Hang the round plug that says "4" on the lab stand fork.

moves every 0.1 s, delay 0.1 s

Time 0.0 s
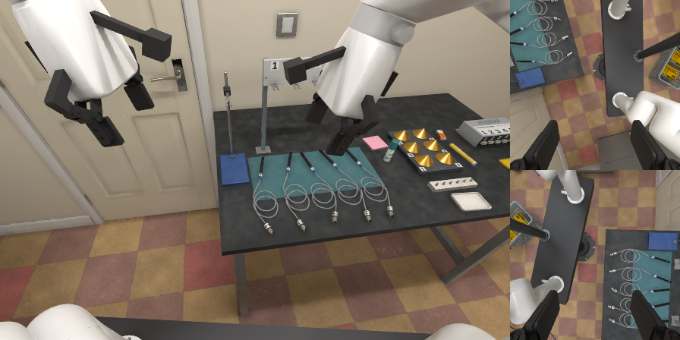C545 R527567337471595489482506598089e588552260 L453555328522597492489495401089e405554259

hold
R500503500
R499508500
R497518501500503499500
R495529503500506499500
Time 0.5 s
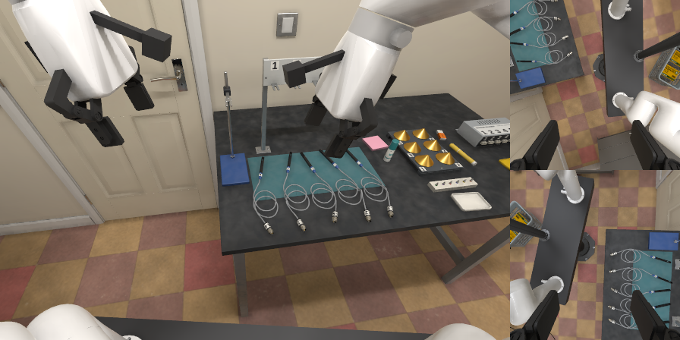C545 R527569337472595489482506598089e588552259 L453555328522597492488495401089e405554259

R493542504501513498500
R491552506502521497500
R489560506503528497500
R489564507503532497487
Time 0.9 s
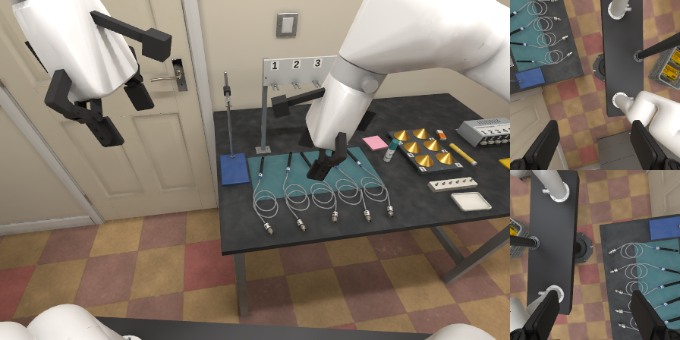C545 R524586339473596495503506600089e590553254 L454555328522597492488495401089e405554259

R489566507504533499500
R488566508505533500468
R489567509505533501500
R490565510505533502477
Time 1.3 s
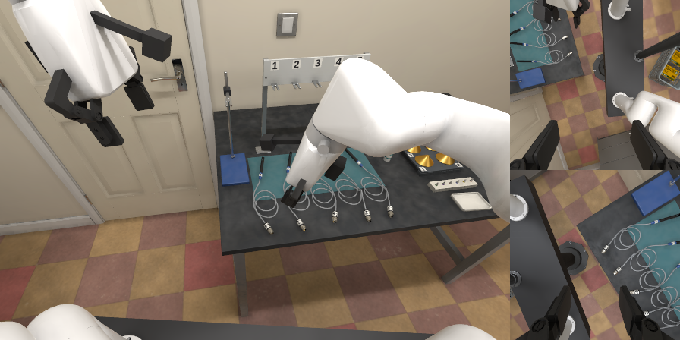C545 R520611342477597510544502590057e590555246 L453555328522597492488495401089e405554259

R489565510505532503500
R489565512506532504489
R490561512505528504500
R491553511505522504500
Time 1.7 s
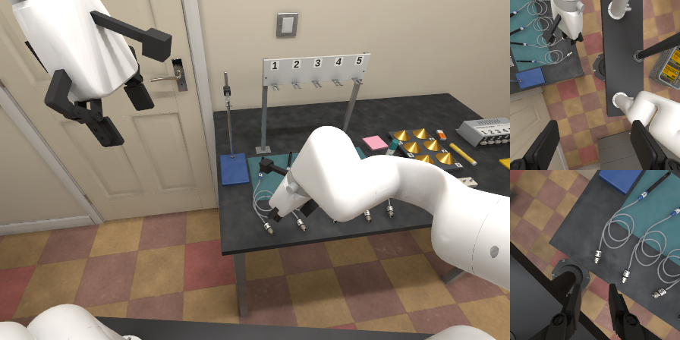C545 R515636346481595524577499564037e586555245 L454555328522597492488495401089e405554259

R492543510504515503500
R493534508
R495524507502503501500
R497517504501501501500
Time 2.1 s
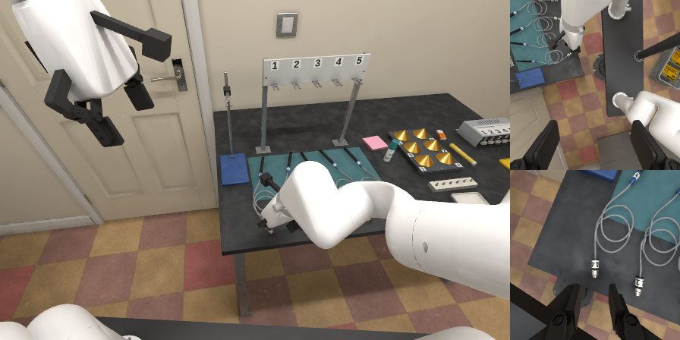C545 R513652350483594531587500549037e579553254 L453555328522597492488495401089e405554259

R497509503
R499505502
hold
R500501500
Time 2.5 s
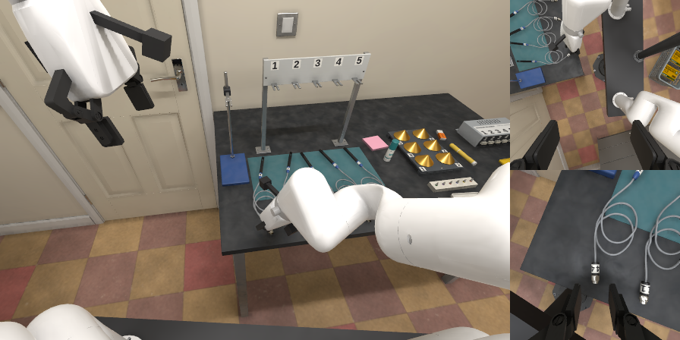C545 R512655351483593531587500549037e577552259 L453555328522597492488495401089e405554259

hold
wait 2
R499503502
R498508503
R497516506500501500500
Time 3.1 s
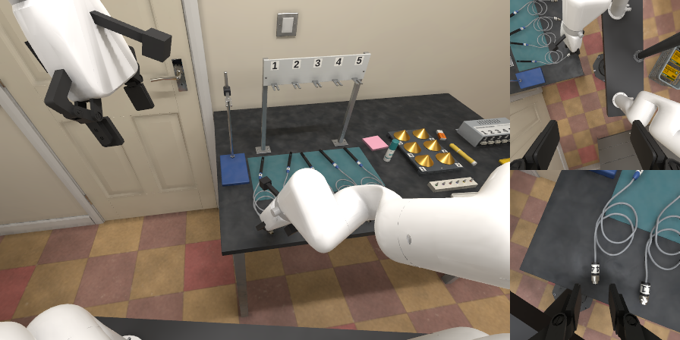C545 R512656351483593531587500549037e577552259 L453555328522597492488495401089e405554259

R497521508
R496522509500502500500
R496520507
R496515505
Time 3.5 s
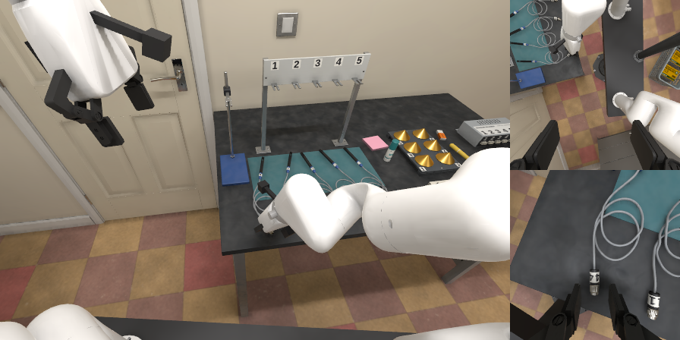C545 R511663354483594531588500547037e575552268 L453555328522597492488495401089e405554259

R499512503500500501500
R499506502
R500504501
hold
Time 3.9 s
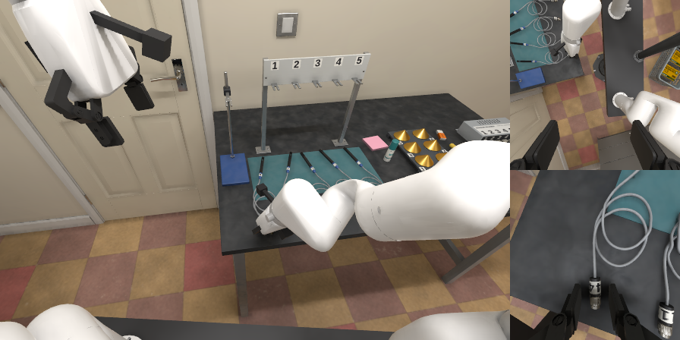C545 R510668355483593532588500547037e575552275 L453555328522597493488495401089e405554259

hold
hold
R500500500500500500463
hold
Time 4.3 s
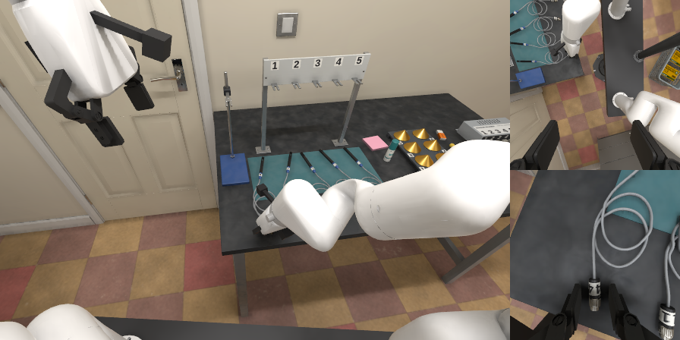C545 R510668356483593532588500547037e575552275 L453555328522597492488495401089e405554259

hold
hold
hold
hold
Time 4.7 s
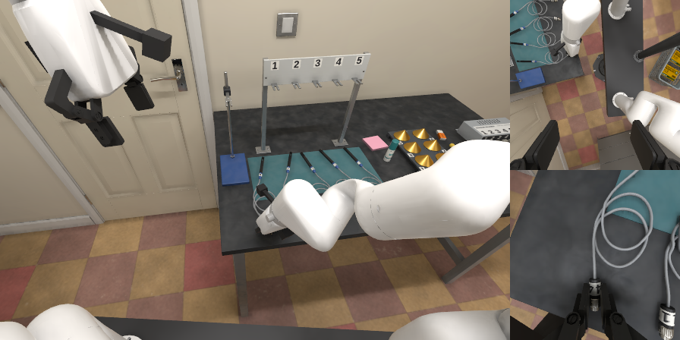C545 R510668356483593532588500547015e575552275 L453555328522597492488495401089e405554259

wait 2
R500496500
R499491500
R498481501500502501500
R497472501500506504500
R496463502499514509500
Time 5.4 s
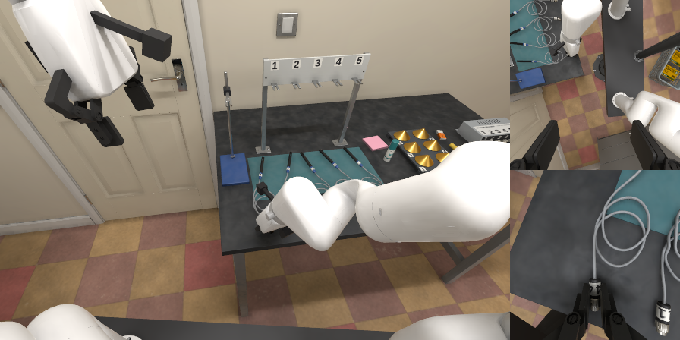C545 R510665356483593532588501547015e575552272 L453555328522597492488495401089e405554259

R493460502499521514500
R492461504498526518500
R492465504497528519500
R491466506497528521500
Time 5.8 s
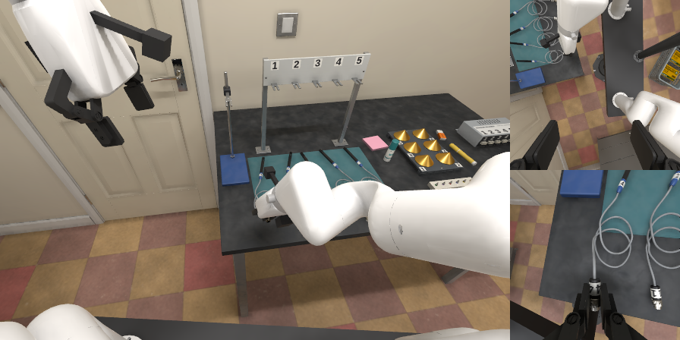C545 R507650357476590536596517524015e576552260 L453555328522597492488495401089e405554259

R490466508496527521500
R490467508495526521500
R490466509494526522500
R489466509493525523500
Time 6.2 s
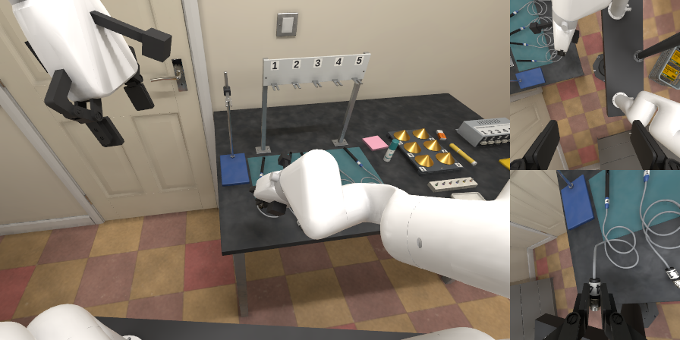C545 R504637359465584542589543487015e578553254 L453555328522597492488495401089e405554259

R490465511493524523500
R490467512492523523500
R490465513491523524500
R490466513490523524500
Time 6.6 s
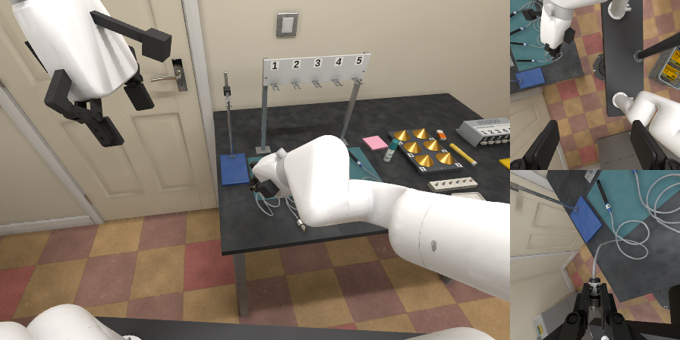C545 R500624363455576547563564456015e579553251 L453555328522597492488495401089e405554259

R490465514489522524500
R490466515489521525500
R491466516488520526500
R492467516487519526500
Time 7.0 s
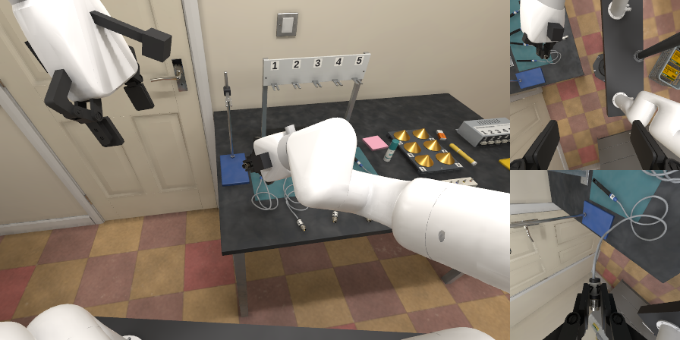C545 R496611369446567552523570433015e578553252 L453555328522597492488495401089e405554259

R491467516487518526500
R492469518486518526500
R493469519485517526500
R492468519485516527500
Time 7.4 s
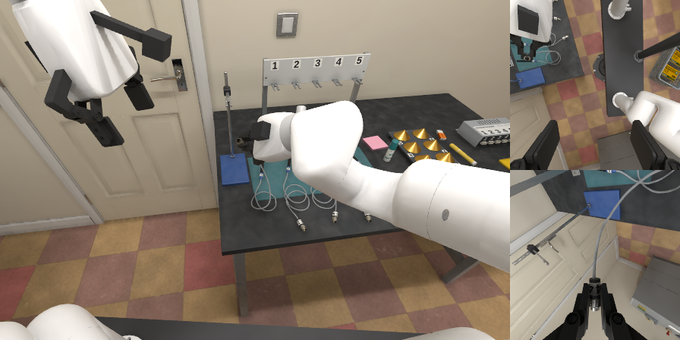C545 R493599375438556555482558420015e578553255 L453555328522597492488495401089e405554259

R493470520484514527500
R493471522484513527500
R492470525484512526500
R488470530486510522500
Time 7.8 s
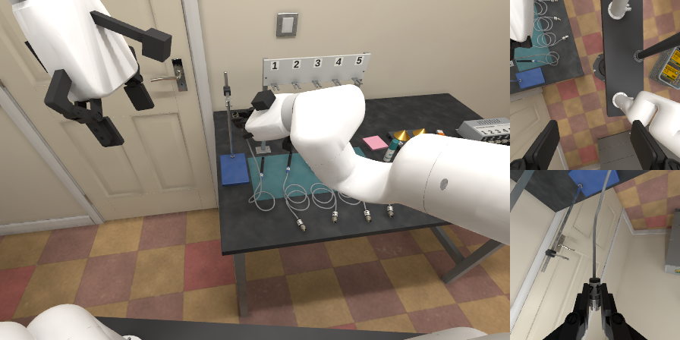C545 R490587383431544557450527418015e578552261 L453555328522597492488495401089e405554259

R485472536489508517500
R485490537494504510500
R487509533
R491524523500500501500
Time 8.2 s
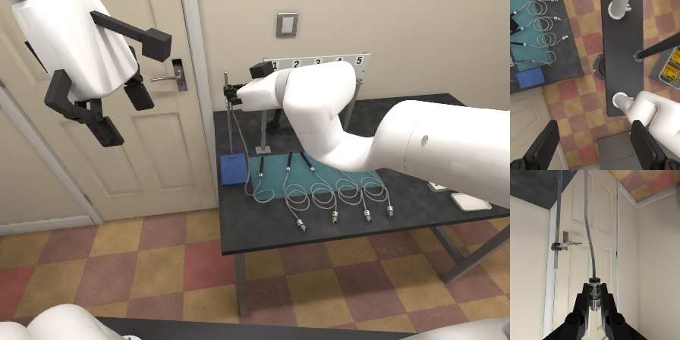C545 R485577395428537559437501422015e575552273 L453555328522597493488495401089e405554259

R495526514
R498521505
R499516503
R500509501
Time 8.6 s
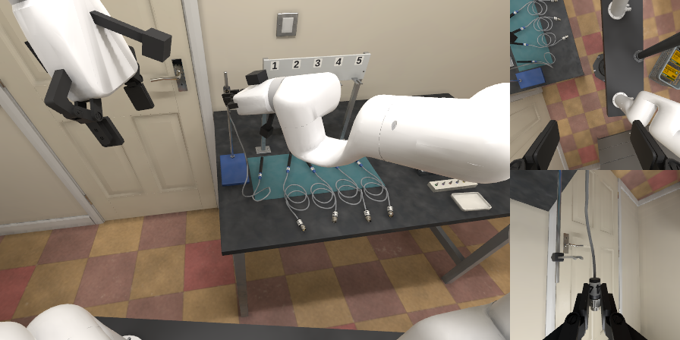C545 R483586402427536559437500422015e574554282 L453555328522597493488495401089e405554259

R500504500
R500503500
hold
hold
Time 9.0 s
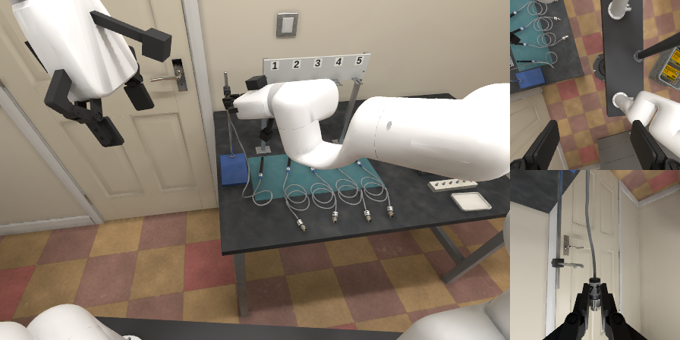C545 R483588403428536559437501422015e573554283 L453555328522597492488495401089e405554259

hold
hold
hold
R501500504
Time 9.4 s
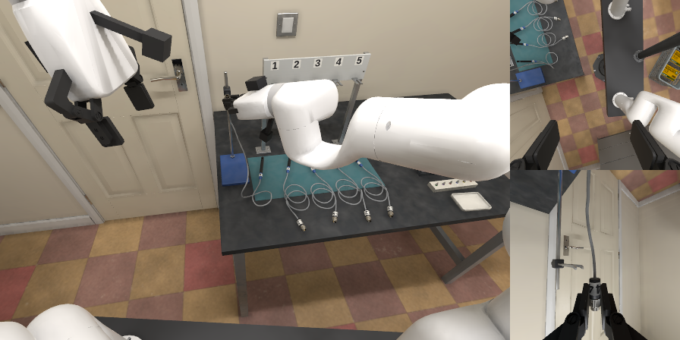C545 R483589403428536559437501422015e573554283 L453555328522597492488495401089e405554259

R501501509
R501502514
R501502516
R499501517
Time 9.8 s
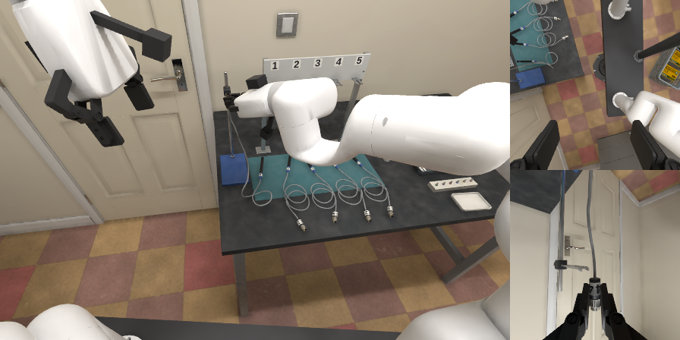C545 R483589406428536559437501422015e573554285 L453555328522597492488495401089e405554259

R499501517
R498501517
R498500516500500501500
R498503514
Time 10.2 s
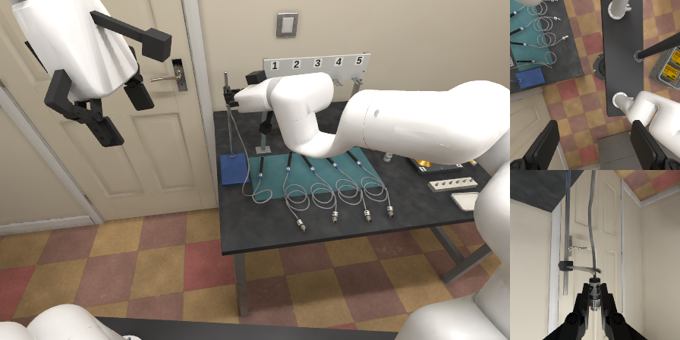C545 R482590413428536559437501422015e572556291 L453555328522597493488495401089e405554259

R498506510
R498505506
R499504502
hold
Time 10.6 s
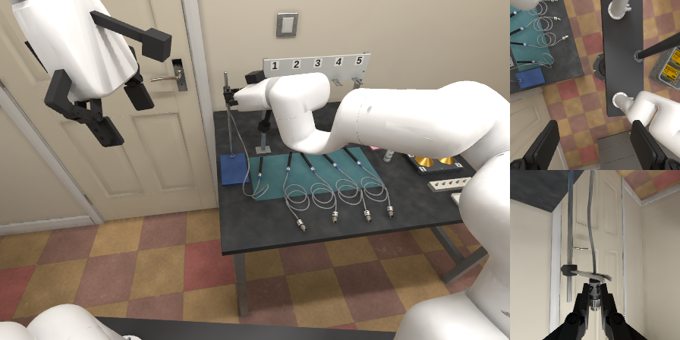C545 R482592416427536558437500422015e571558295 L453555328522597492488495401089e405554259

hold
hold
hold
hold
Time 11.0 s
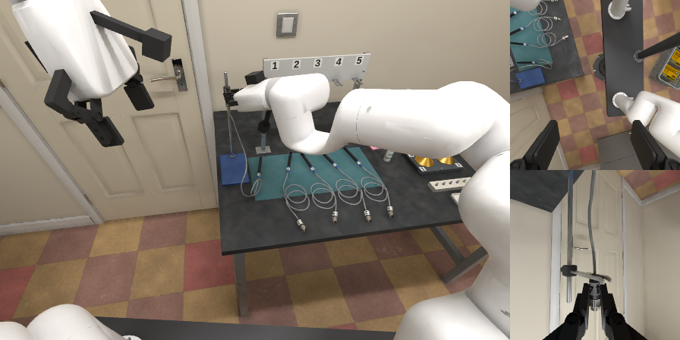C545 R482592416427536559437500422015e571558295 L453555328522597492488495401089e405554259

hold
hold
hold
hold
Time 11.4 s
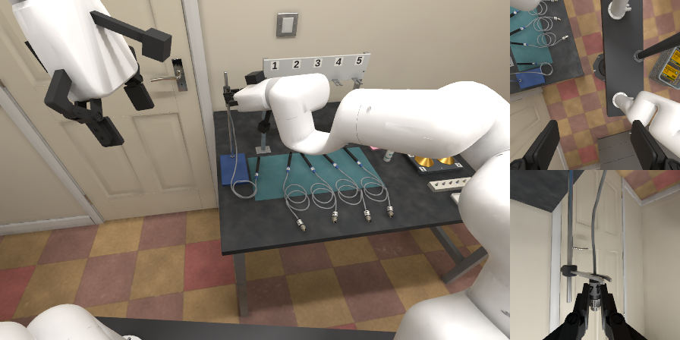C545 R482592416427536559437500422015e571558295 L453555328522597492488495401089e405554259

hold
hold
hold
hold
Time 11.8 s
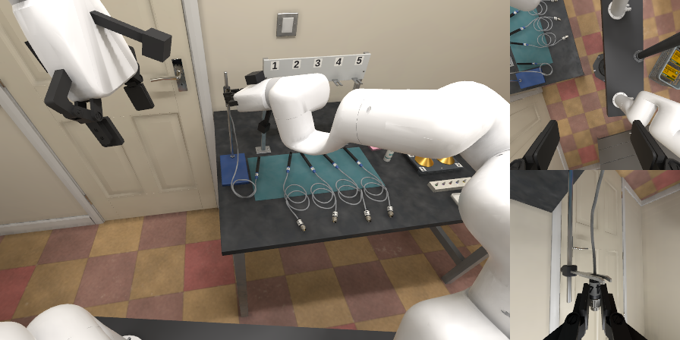C545 R482592416427536559437500422015e571558295 L453555328522597492488495401089e405554259

hold
hold
R500500501500500500523
hold
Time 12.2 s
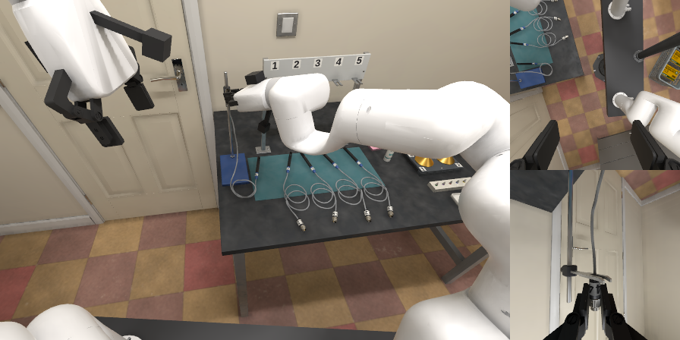C545 R482592416427536559437500422015e571558295 L453555328522597492488495401089e405554259

hold
hold
R501500498
R505498496
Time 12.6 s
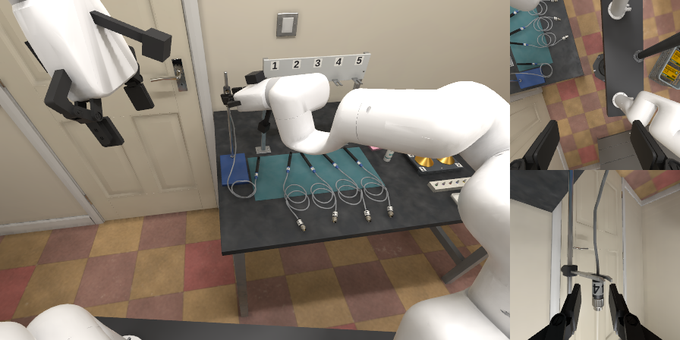C545 R482592416427536559437500422038e571558295 L453555328522597492488495401089e405554259

R510495492500500500531
R518491486
R525488480500500500540
R531484475500500500539
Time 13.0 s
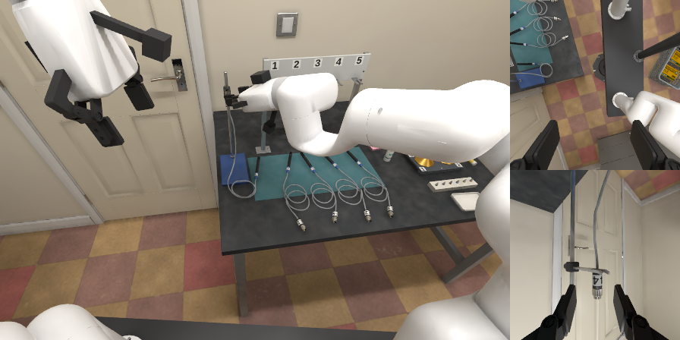C545 R486590412427536559437500422059e573556291 L453555328522597492488495401089e405554259

R532484475
R529486477
R522489482
R516493488
